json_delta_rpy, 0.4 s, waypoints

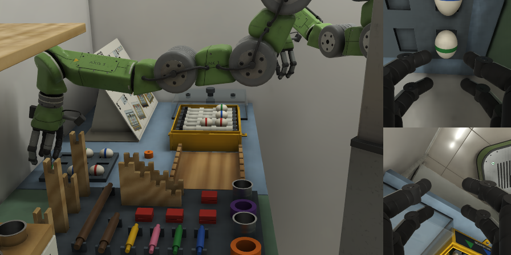R 450 -330 988, 0 0 -100, -97 24 0, 34, tips 18 -25 147, 18 25 147, -18 25 147, -18 -25 146. L 569 541 899, 16 14 -98, -68 73 -1, 35, tips 19 25 146, 18 -26 146, -18 -25 146, -18 25 146. Base. Camera -457 1001 1363, 67 -65 -34, -70 -71 -2

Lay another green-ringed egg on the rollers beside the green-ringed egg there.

{"right": {"position": {"x": -0.3, "y": -0.7, "z": -0.1}, "rotation": {"roll": 0.1, "pitch": 0.0, "yaw": 0.0}, "thumb": {"thumb_x": 0.0, "thumb_y": -0.1, "thumb_z": 0.0}, "index": {"index_x": 0.0, "index_y": 0.1, "index_z": -0.1}, "middle": {"middle_x": 0.0, "middle_y": 0.5, "middle_z": -0.1}, "ring": {"ring_x": 0.0, "ring_y": -0.1, "ring_z": -0.1}}, "left": {"position": {"x": 2.5, "y": -1.6, "z": -27.4}, "rotation": {"roll": 0.3, "pitch": -0.1, "yaw": 0.0}, "thumb": {"thumb_x": 0.0, "thumb_y": 0.3, "thumb_z": 0.5}, "index": {"index_x": 0.0, "index_y": 0.1, "index_z": 0.1}, "middle": {"middle_x": 0.0, "middle_y": -0.3, "middle_z": 0.1}, "ring": {"ring_x": 0.0, "ring_y": 0.2, "ring_z": -0.1}}}
